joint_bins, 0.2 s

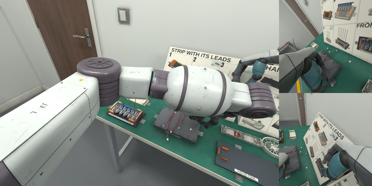R joints 91 59 -39 93 84 -84 13, 764 -380 197, -24 20 -95, 94 31 -17, 14, tips 21 40 153, 30 75 154, 6 75 154. L joints 116 -3 -95 90 60 -114 138, 657 -218 55, 0 0 -100, -67 -74 0, 0, tips 24 -50 132, 28 -66 134, 9 -54 84. Torso joints 368. Base. Camera 242 9 530, 79 8 -61, 10 -100 0

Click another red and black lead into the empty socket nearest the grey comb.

128 128 128 129 128 128 129 30 128 128 128 128 128 128 128 128 128 136 141 128 149 130 135 139 0 128 128 128 128 128 128 128 128 128 129 128 128 128
